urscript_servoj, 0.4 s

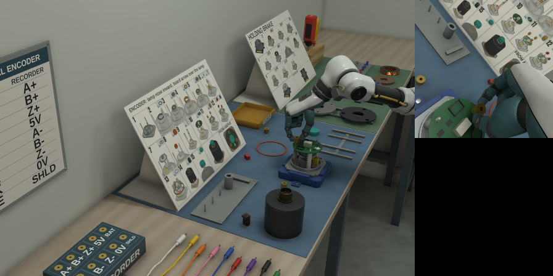R joints 19 18 93 1 -79 28, 528 -382 110, 1 1 -100, 88 -47 0, 2, tips 14 35 124, 16 61 125, 7 44 64, -10 41 57, -22 41 52. Torso joints 453. Base. Camera 1256 756 797, -33 -82 -46, -93 37 0
servoj([0.3289, 0.3079, 1.6245, 0.0175, -1.3716, 0.4816])
rq_move(248)
set_thumb([0.014, 0.035, 0.124])
set_index([0.016, 0.061, 0.125])
set_middle([0.007, 0.044, 0.064])
set_ring([-0.010, 0.041, 0.057])
set_little([-0.022, 0.041, 0.052])
set_torso([0.453])
set_base([0.000, 0.000, 0.0000])

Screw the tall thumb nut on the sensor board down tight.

servoj([0.5430, 0.1072, 1.2720, -0.5388, -1.6551, 1.2653])
rq_move(255)
set_thumb([0.018, 0.052, 0.118])
set_index([0.019, 0.044, 0.119])
set_middle([0.007, 0.045, 0.063])
set_ring([-0.011, 0.042, 0.057])
set_little([-0.022, 0.042, 0.051])
